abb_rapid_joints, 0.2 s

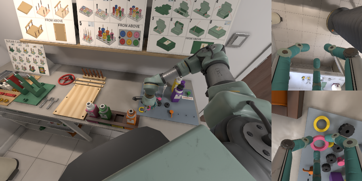R joints 87 50 -125 117 -129 68 -73, 389 -264 62, 0 1 -100, 61 -79 -1, 37, tips 0 -19 146, 25 15 146, -28 16 146. L joints 14 130 14 103 -93 134 -117, 269 424 585, 0 0 -100, 5 -100 0, 40, tips 0 28 146, 24 -14 146, -24 -14 146. Torso joints 460. Head -25 50. Camera 94 -33 691, 58 -28 -77, -43 -90 0
T_ROB_R: MoveAbsJ [86.9,49.7,-124.7,116.7,-129.4,68.2,-72.7], vmax, fine, tool0;
T_ROB_R: g_MoveTo 37.5;
T_ROB_R: Set_thumb [0.0,-18.5,146.0];
T_ROB_R: Set_index [25.4,15.1,145.7];
T_ROB_R: Set_middle [-27.7,16.4,146.4];
T_ROB_L: MoveAbsJ [13.8,130.2,14.2,102.5,-92.9,133.6,-117.3], vmax, fine, tool0;
T_ROB_L: g_MoveTo 39.7;
T_ROB_L: Set_thumb [0.0,28.0,146.4];
T_ROB_L: Set_index [23.9,-14.0,146.2];
T_ROB_L: Set_middle [-24.1,-13.9,146.2];
Set_torso [459.8];
Set_head [-25.4,50.0];

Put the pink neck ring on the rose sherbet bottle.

T_ROB_R: MoveAbsJ [91.1,43.8,-121.3,114.2,-122.2,72.4,-74.6], vmax, fine, tool0;
T_ROB_R: g_MoveTo 22.8;
T_ROB_R: Set_thumb [0.0,-10.2,142.6];
T_ROB_R: Set_index [14.6,9.7,141.7];
T_ROB_R: Set_middle [-13.7,8.4,141.4];
T_ROB_L: MoveAbsJ [13.7,130.2,14.2,102.5,-92.9,133.6,-117.3], vmax, fine, tool0;
T_ROB_L: g_MoveTo 39.9;
T_ROB_L: Set_thumb [0.0,28.2,146.4];
T_ROB_L: Set_index [24.3,-14.1,146.3];
T_ROB_L: Set_middle [-24.4,-14.2,146.3];
